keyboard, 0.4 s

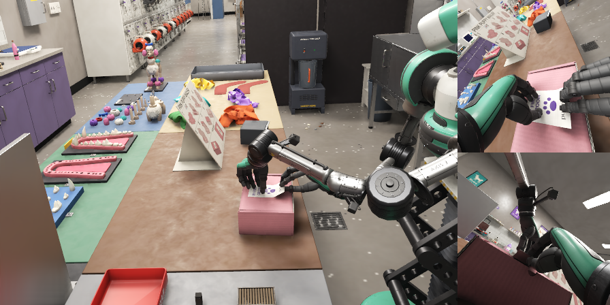R 138 574 1047, -93 34 11, -34 -94 2, 2, tips 15 36 125, 20 53 125, 4 53 123, -12 50 121, -27 51 109. L 63 583 1062, 9 99 7, 36 3 -93, 24, tips 16 -28 125, 21 -66 126, 4 -66 125, -13 -67 121, -27 -69 109. Base. Camera 1476, -2 40 92, 100 5 0

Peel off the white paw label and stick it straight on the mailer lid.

R> d1 r2 z22 thumb 0 -13 0 index 0 10 0 middle 0 10 2 ring 0 15 0 little 0 12 0 L> thumb -1 0 0 middle 0 1 1
